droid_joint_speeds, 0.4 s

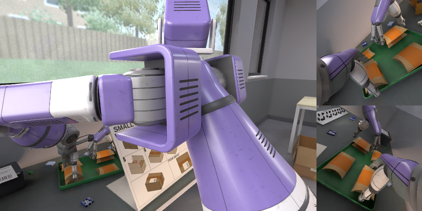R joints 105 28 -102 75 104 -42 -32, 551 -37 45, -9 -5 -99, 34 94 -8, 93, tips 15 -8 124, 21 99 126, 4 103 126, -13 103 122. L joints 114 45 -117 105 46 -41 61, 521 134 46, -7 3 -100, -92 39 8, 96, tips 16 10 124, 21 -103 125, 4 -103 125, -13 -103 122. Torso joints 408. Base. Camera -152 450 477, 58 -78 -22, -80 -60 2

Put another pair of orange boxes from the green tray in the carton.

[0.00, 0.00, 0.00, 0.00, 0.00, 0.00, 0.00, 0.23, -0.001, 0.005, 0.002, 0.000, 0.007, 0.002, 0.000, 0.003, 0.000, 0.000, -0.005, 0.000, 0.00, 0.00, 0.00, 0.00, 0.00, 0.00, 0.00, 0.26, -0.001, -0.017, 0.003, 0.000, 0.006, 0.003, 0.000, 0.001, 0.001, 0.000, 0.008, 0.000, 0.000, 0.000, 0.000, 0.000]
